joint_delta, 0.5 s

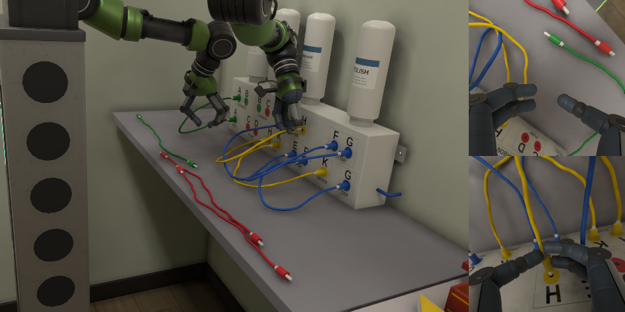R joints -44 23 56 -29 -108 -37, 467 66 114, 12 -1 -99, 15 99 0, 3, tips 0 -13 129, 12 3 131, -12 11 131. L joints -9 -21 105 -25 -102 -45, 311 221 93, 17 -9 -98, -56 81 -17, 26, tips 0 22 130, 12 -21 130, -12 -21 131. Torso joints 821. Base. Camera -192 -847 436, 46 82 -34, 88 -46 9

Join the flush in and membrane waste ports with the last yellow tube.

R517534446495526495497t500506497i500494497m500496498 L501501499500500499499t500501500i500499500m500500500 B500500500
